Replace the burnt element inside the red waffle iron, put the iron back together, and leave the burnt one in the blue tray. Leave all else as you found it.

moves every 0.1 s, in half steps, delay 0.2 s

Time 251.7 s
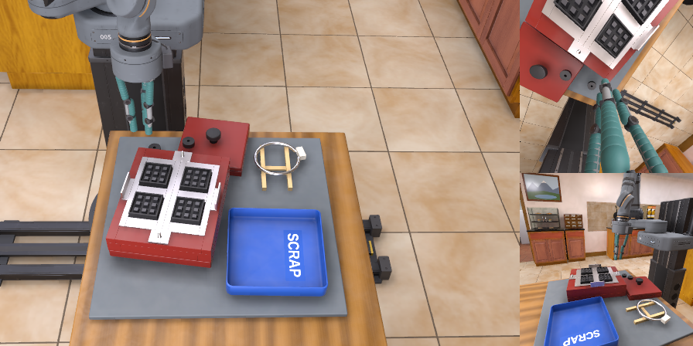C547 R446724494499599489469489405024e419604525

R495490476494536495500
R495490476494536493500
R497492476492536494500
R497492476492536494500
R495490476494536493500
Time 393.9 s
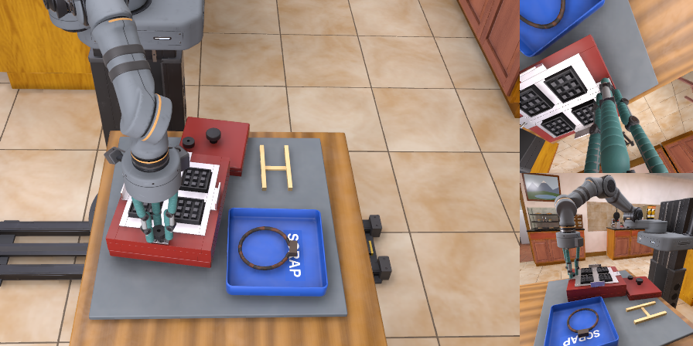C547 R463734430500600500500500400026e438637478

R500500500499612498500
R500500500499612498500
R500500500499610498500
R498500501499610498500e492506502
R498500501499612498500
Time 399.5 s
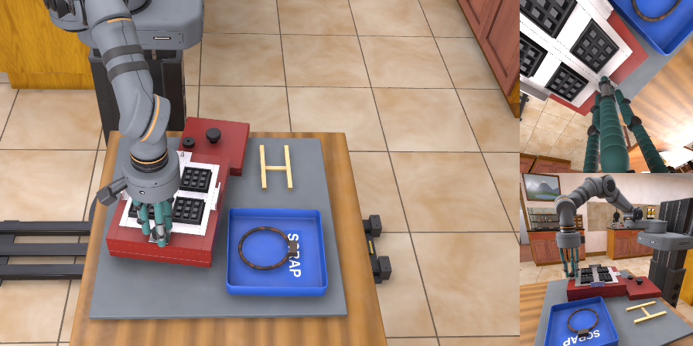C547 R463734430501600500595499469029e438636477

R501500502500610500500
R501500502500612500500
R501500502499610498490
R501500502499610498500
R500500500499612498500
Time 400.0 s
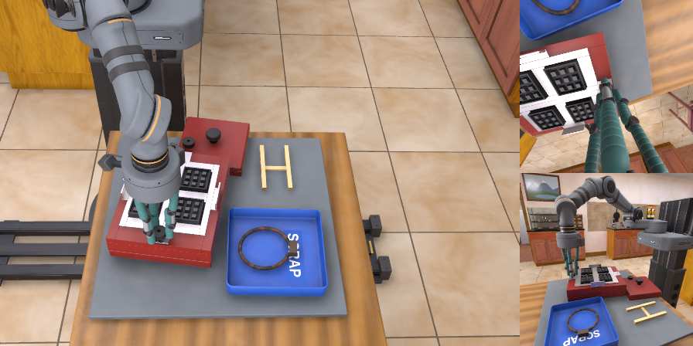C547 R463734430500600500522500402026e438636478

R500500500499610498500
R500500500499610498500e494508502
R500500500499612498500
R500500500499610498500
R500500500499610498500
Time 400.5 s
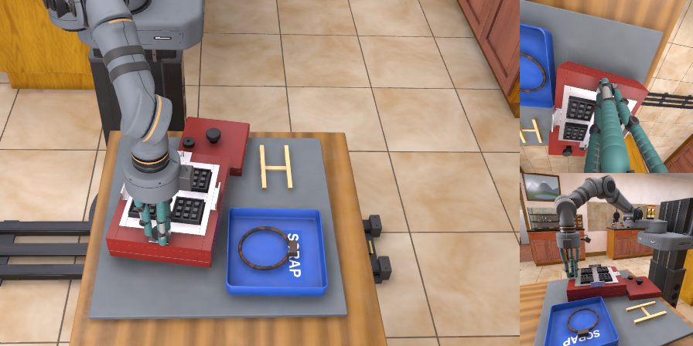C547 R463734430500600500427500432026e437637478

R498500501499612498500
R498500501499610498500
R499500502499610498500
R499500502498610499500e495506504
R499500502498612499500
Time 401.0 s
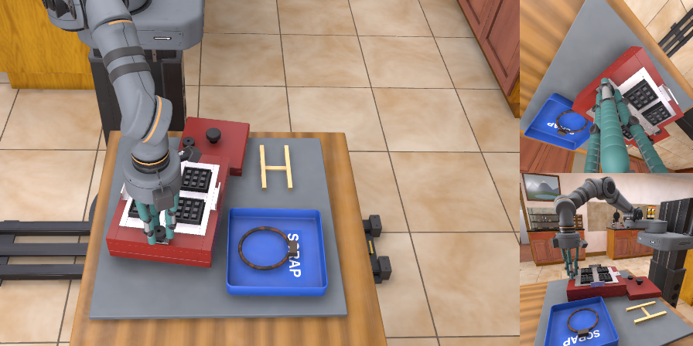C547 R463734430500600501404500529026e438637477

R499500502499610498500
R499500502500612500500
R499500502500610500500
R499500502499610498500
R499500502499610498500
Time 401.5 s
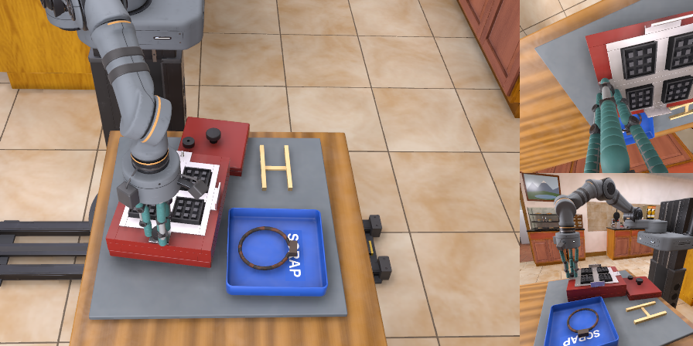C547 R463734430500600500478500597026e437638478

R499500502500610500500e497506503
R501500502500610500500
R501500502500610500500
R501500502500602500500
R501500502500564500500
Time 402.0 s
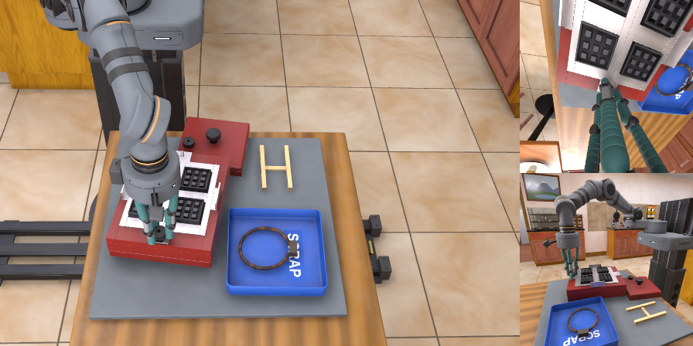C547 R463734430500600500573500569026e437639478

R501500502500524500500
hold
hold
R501500502500452500510
R501500502500406500509e499500502
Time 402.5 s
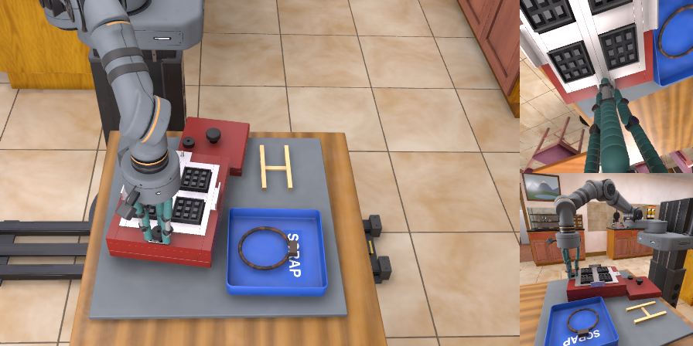C547 R463734430500600500594500535026e436639478

R501500502500390500500
R500500500498390501500
R500500500500390500500
R500500500500390500500
R499500498500390500500
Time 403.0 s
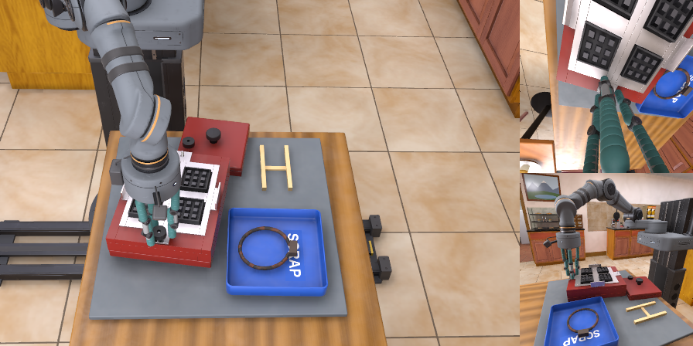C547 R463735431500600500534500594035e437638478

R500500500500390500500
R500500500500390500500e498502501
R500500500500390500500
R500500500500390500500
R500500500500390500500
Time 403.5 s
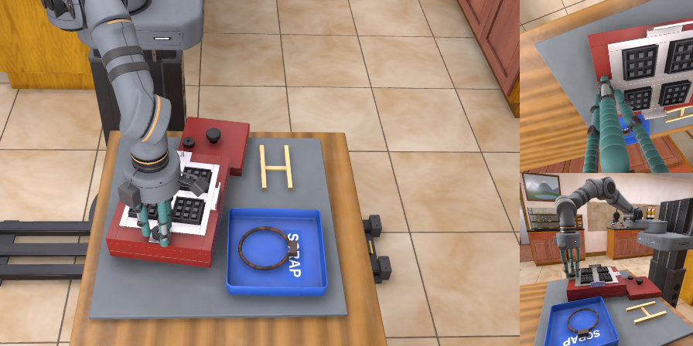C547 R463735430501600500436500576035e437638478

R500500500500390500500
R499500498500390500500
R500500500500390500500
R500500500501390502500e501502502
R500500500499390502500
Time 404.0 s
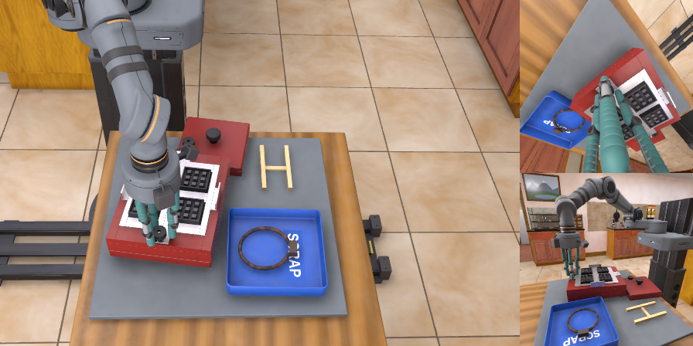C547 R463735430501600500401501483035e437637478

R500500500500390500500
R500500500500390500500
R500500500500390500500
R500500500500390500500
R500500500501390502500
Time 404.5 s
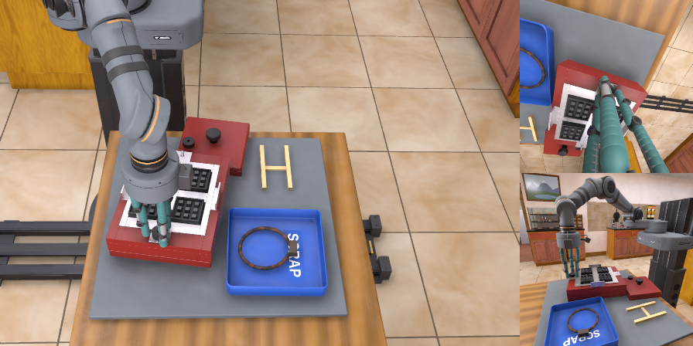C547 R463735430501600500465500406035e437636478

R500500500501390502500e502504499
R500500500500390500500
R500500500500390500500
R500498500500388500500
R500500500500390500500
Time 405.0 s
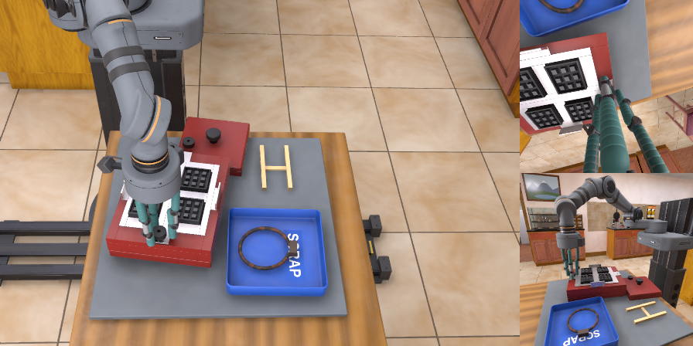C547 R463735430501600500563500422035e438636477

R500500500498404501484
R500500500498482501500
R500500500500566500500e498508501
R500500500502604499500
R501500502500610500500
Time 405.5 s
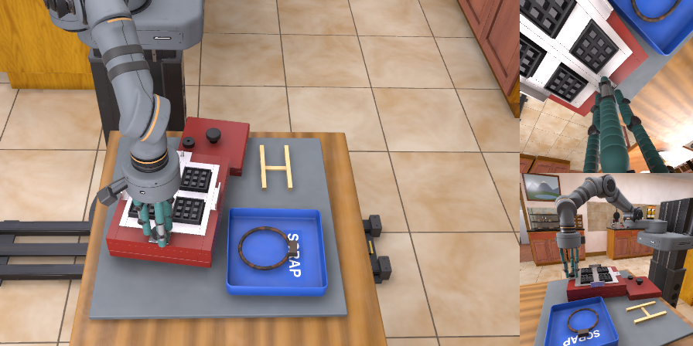C547 R463734430501600500595499469028e437636478

R501500502500610500500
R500500500500612500500
R500500500501610498490
R500500500499610498500e496504501
R500500500499610498500
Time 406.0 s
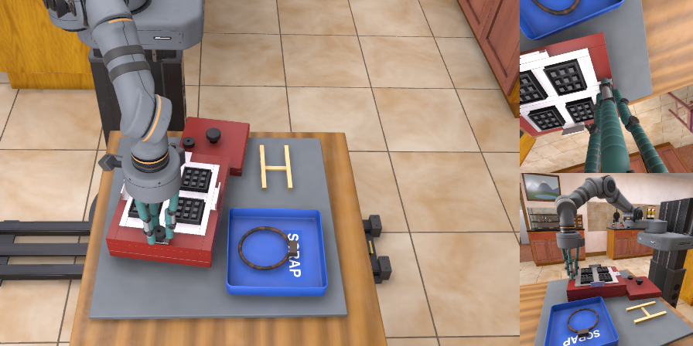C547 R463734430500600500521500402026e438636477

R500500500499610498500
R500500500499610498500
R498500501499612498500
R498500501499612498500e494504502
R499500502499610498500
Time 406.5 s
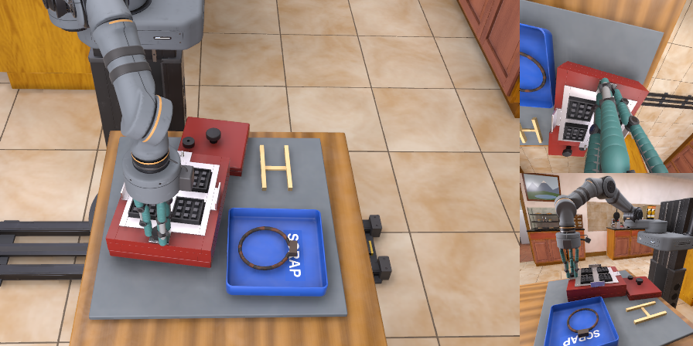C547 R463734430500600500427500432026e438637477

R499500502499610498500
R499500502499610498500
R499500502498610499500e495504504
R499500502498612499500
R499500502498610499500
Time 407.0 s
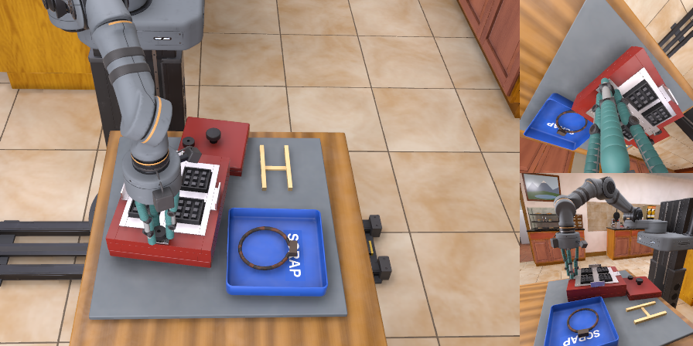C547 R463735430500600501404500529026e437638477

R499500502500610500500
R499500502500610500500
R499500502500610500500
R499500502500612500500e495508504
R501500502500610500500
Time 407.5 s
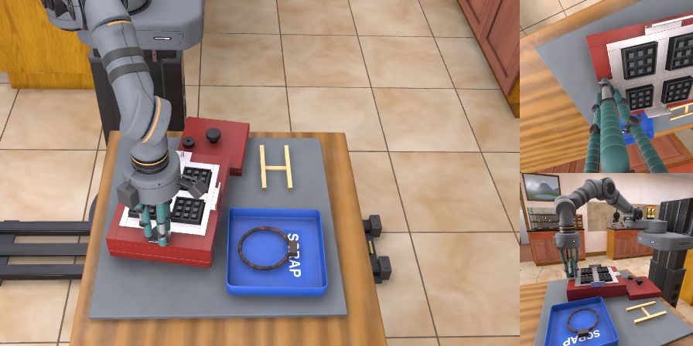C547 R463735430500600500477500597026e437638477

R501500502499610498500
R501500502500610500500
R501500502500610500500
R501500502500604500500
R501500502500566500500
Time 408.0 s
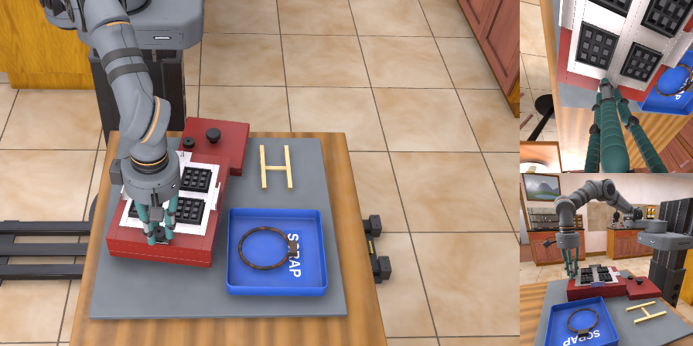C547 R463735430500600501572499569026e436639478

hold
hold
hold
R501500502498456501510
R501500502498414501509
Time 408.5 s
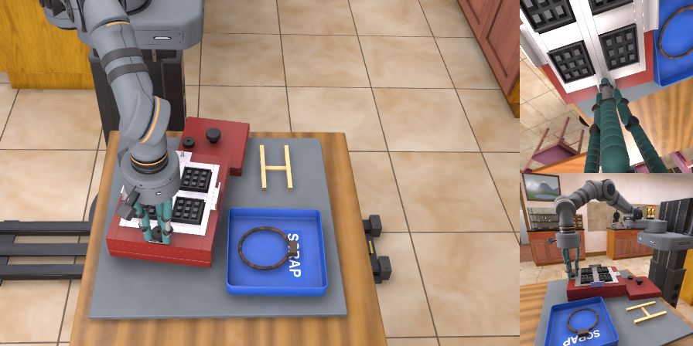C547 R463735430500600501593499536026e436639478

R501500502500398500500e500502500
R501500502500394500500
R501500502500394500500
R501500502500396500500
R501500502498396501500
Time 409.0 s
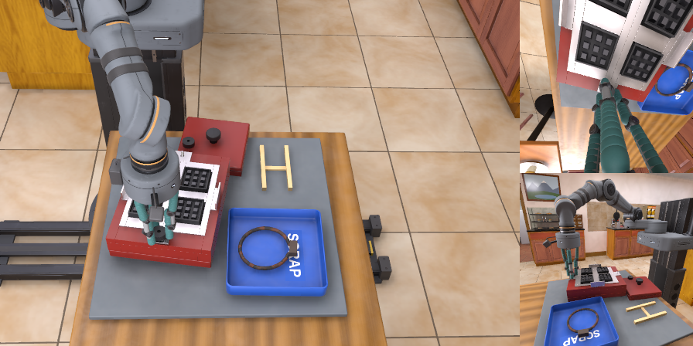C547 R463735430501600500539499592026e437639478

R500500500498396501500
R500500500500396500500
R499500498500396500500
R499500498500398500500e499502498
R500500500501396502500
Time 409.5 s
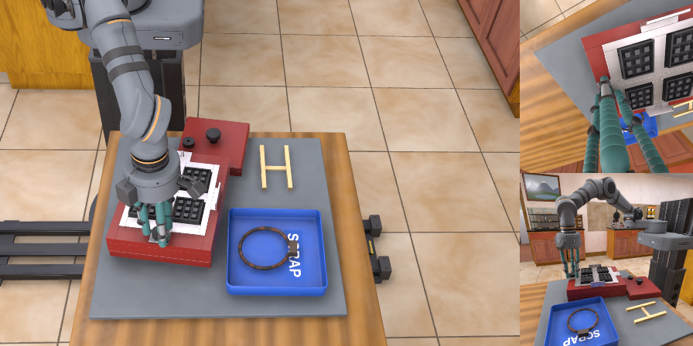C547 R463735430501600500446501584035e437637478

R500500500501398502500
R500500500500396500500
R500500500500398500500
R500500500500396500500
R500500500500396500500e496504501
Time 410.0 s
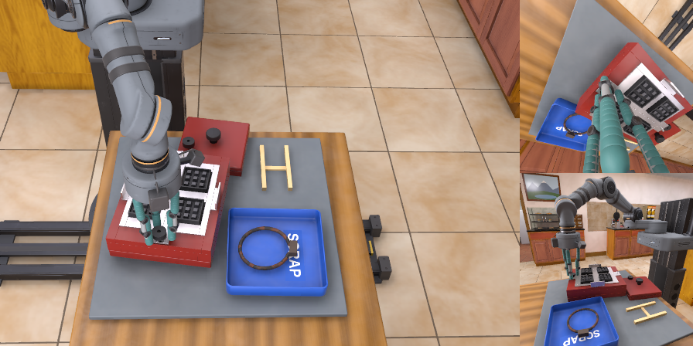C547 R463735430500600500400500502035e437637478

R500500500500398500500
R500500500501398502500
R500500500501396502500
R500500500500396500500
R500500500500396500500
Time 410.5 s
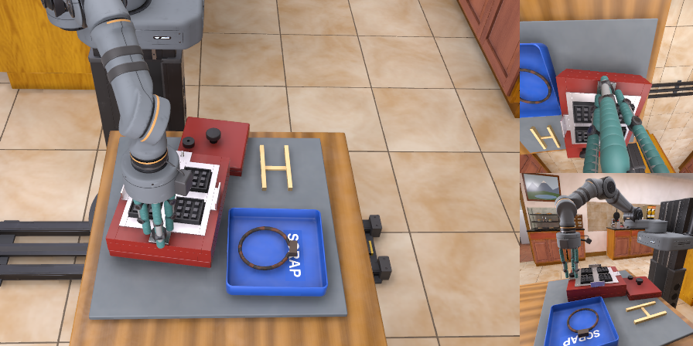C547 R463735430500600500442500419035e437637478

R500500500500396500500
R500500500501398502500
R500500500501398502500e499506502
R500500500500412500484
R498500501500482500500
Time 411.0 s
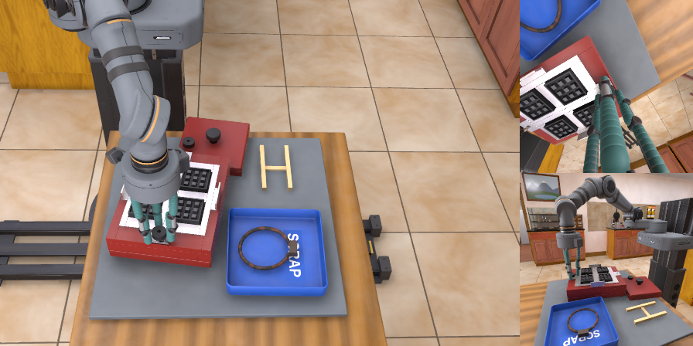C547 R463735430500600500535500406035e438637477

R500500500500560500500
R502500499500598500500
R502500499500604500500
R500500500500604500500
R501500502499602498500
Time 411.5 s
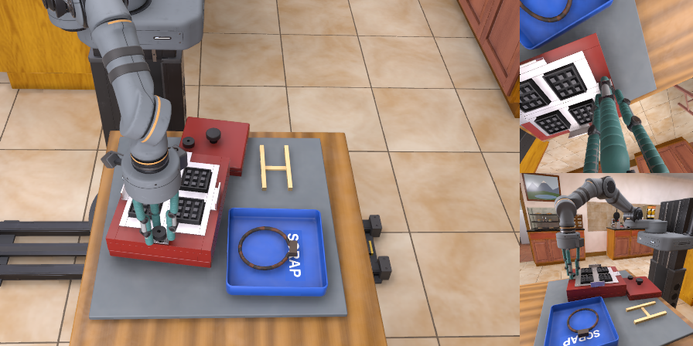C547 R463735430500600500511500401028e438637477

R501500502499602498500
R501500502499602498500e496506501
R501500502502604499490
R501500502499604498500
R501500502499604498500
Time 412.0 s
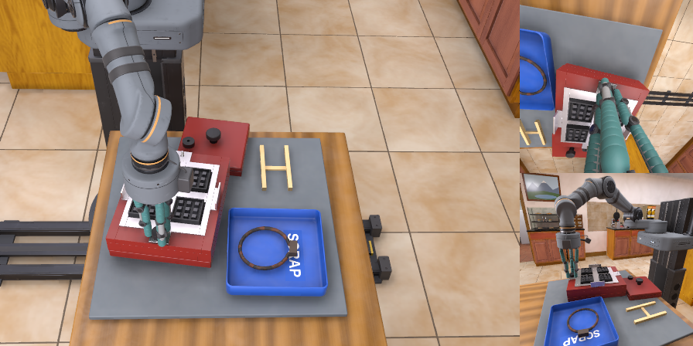C547 R463735430500600500425500434026e437637477

R501500502499604498500
R501500502499604498500
R501500502499604498500e496506501
R501500502499604498500
R501500502499604498500
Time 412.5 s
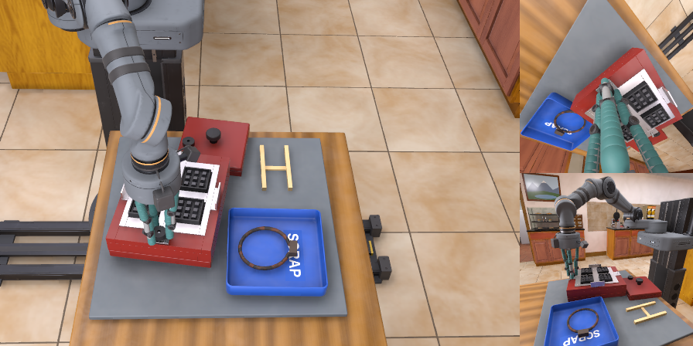C547 R463735430500600500403500526026e437638478

R501500502499602498500
R501500502499602498500
R501500502499604498500
R500500500499604498500e494506502
R500500500499602498500
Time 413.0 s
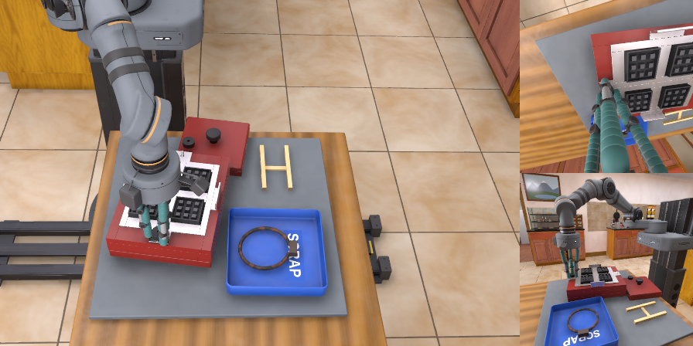C547 R463735430500600500467500594026e437638478

R500500500499602498500
R500500500499602498500
R500500500499600498500
R500500500499588498500e493506504
R500500500498572501500
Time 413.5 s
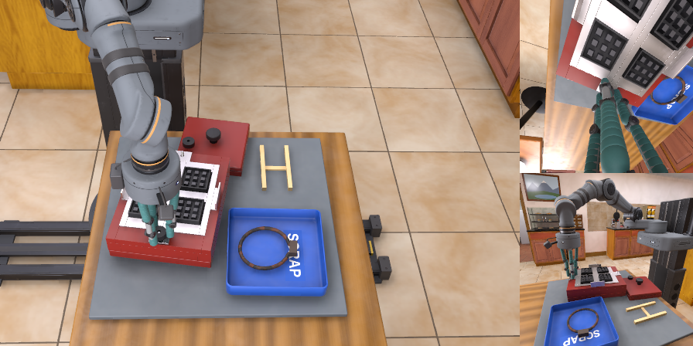C547 R463735430500600501559499581026e437639478

R498500501498558501500
R498500501498544499500
R499500502498524501500
hold
R499500502500502500500
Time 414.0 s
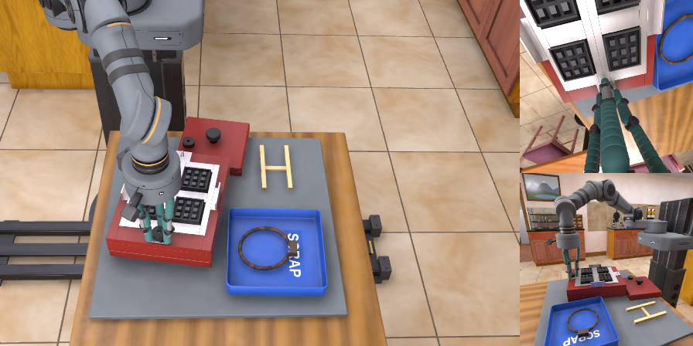C547 R463735430500600500593500537026e436640478

hold
hold
R499500502500454500510
R499500502500408500509
R498500501500390500500
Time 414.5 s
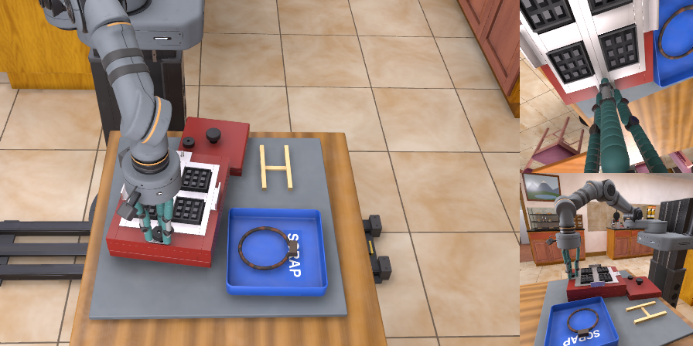C547 R463735430500600500588500547027e437640478

R501498498500392500500
R501498498500392500500
R500500500500406500484
R501500502500482500500e499502502
R500500500500564500500
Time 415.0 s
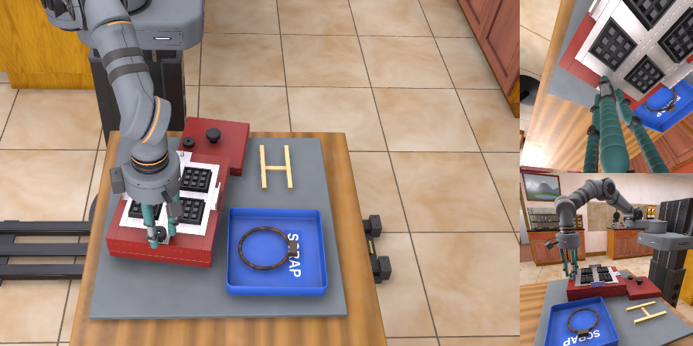C547 R463735430500600500510500600031e437638478

R501500502500604500500
R501500502500610500500
R500500500499594498500e494506502
R500500500499576498490
R498500501500558500500
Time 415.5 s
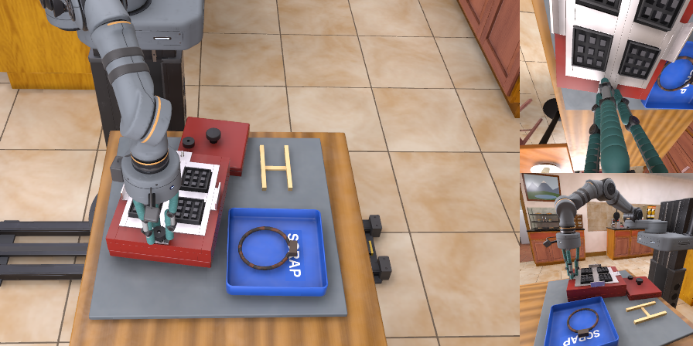C547 R463735430501600500576499565027e437639478

R499500502501546502500
R499500502501528502500
R499500502500512500500
hold
hold
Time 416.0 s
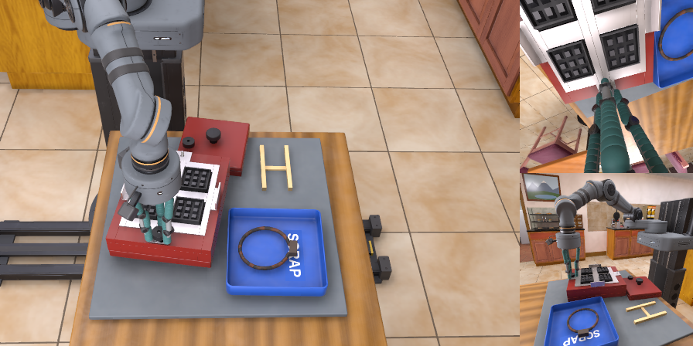C547 R463735430500600500593500538026e436639478

R499500502500504500514
hold
hold
hold
hold
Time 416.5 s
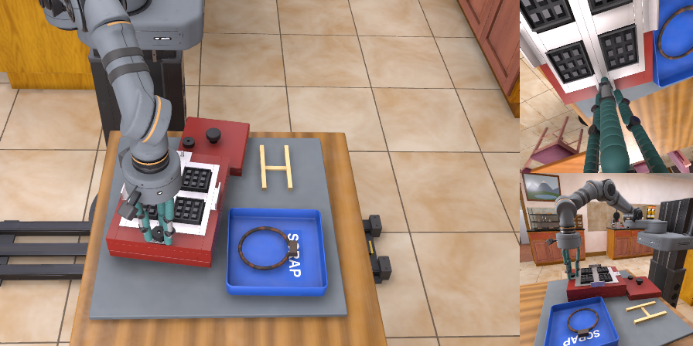C547 R463735430500600500593500536039e436639478

hold
R502498499
R500488500
R500474500
R501450502
R502428508502498499500
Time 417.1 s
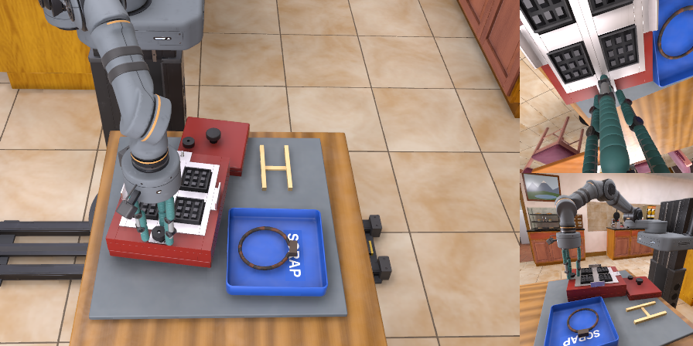C547 R463733430500600500593500536040e436638479

R503418526502490499500
R503422547501482502500
R503446570501472502500
R507474588500466500500
R508494593500464500500e482468566
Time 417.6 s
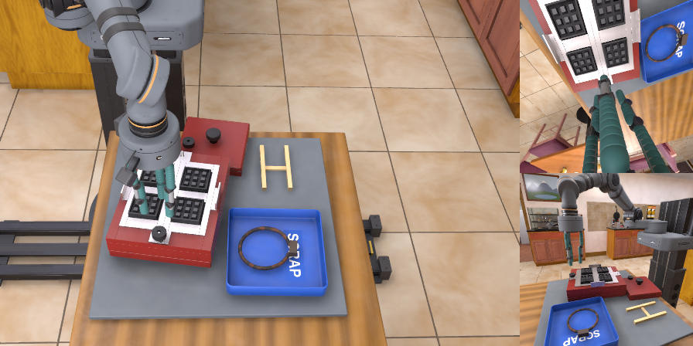C547 R464714438501600499590500545040e434624488

R508506593502464501500
R508512593502466501500
R510512593502466499500
R508510591502464499500
R506510592502464499500
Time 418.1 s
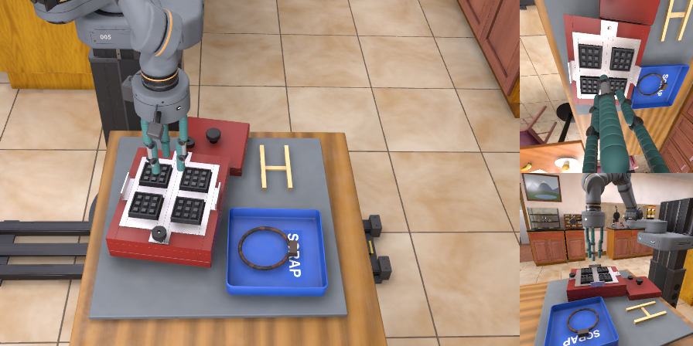C547 R466714463500600499570500572040e430616506

R508510591502466501500
R508512593502464501500
R508518591502464499500
R508528591502466499500
R506548579502472499500
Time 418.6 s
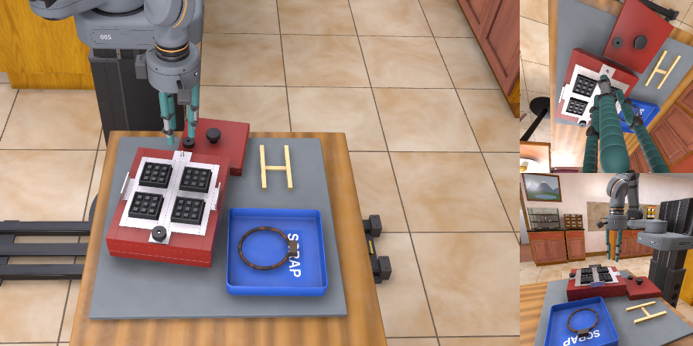C547 R468717488500600499541501591040e429610520

R506568563502476499500
R503574541502484499500
R502568520502492499500
R500552508
R499534502
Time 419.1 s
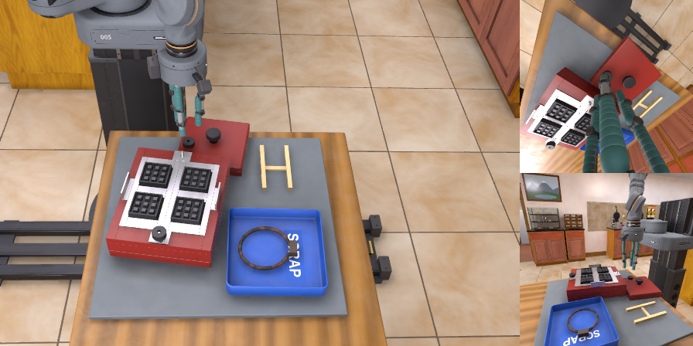C547 R469733505500600500520500598040e436615523

R500520500
R500512500500500500500
hold
hold
hold
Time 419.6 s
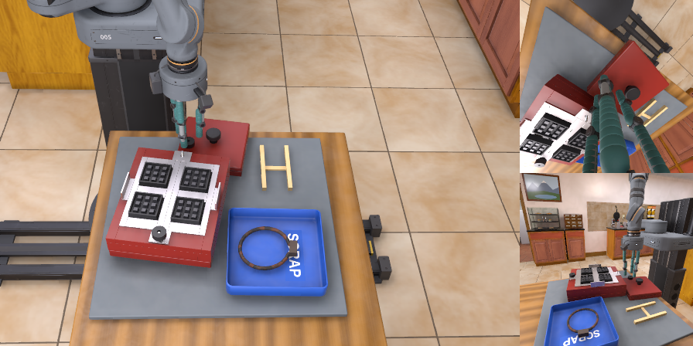C547 R469740506500600500520500598040e439619522

hold
R501508502
R502516501
R502520501
R502520499
R500516500
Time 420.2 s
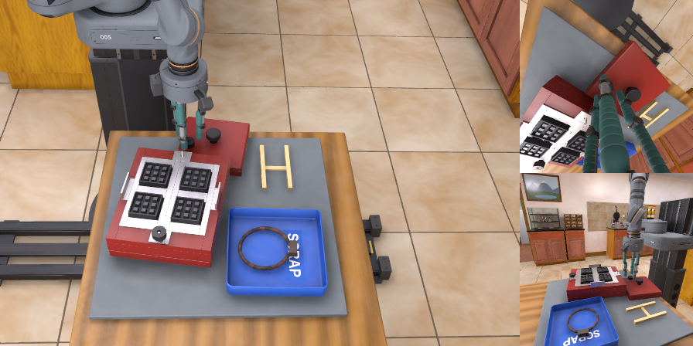C547 R469743506500600500520500598040e441621521

R500508500500500500479
R500506500e495508506
Re495508506
hold
hold
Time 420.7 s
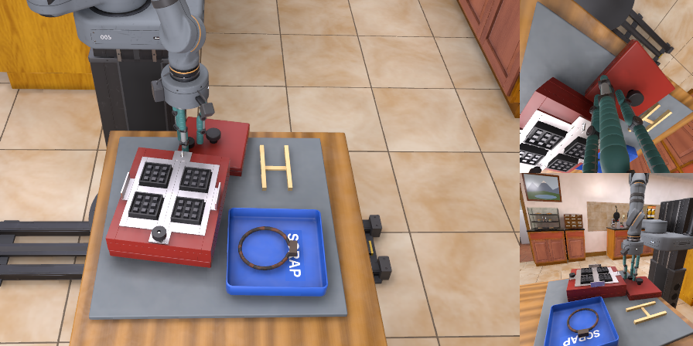C547 R470746506500600500520500598032e441623521

hold
hold
R498500501500500500490
hold
hold
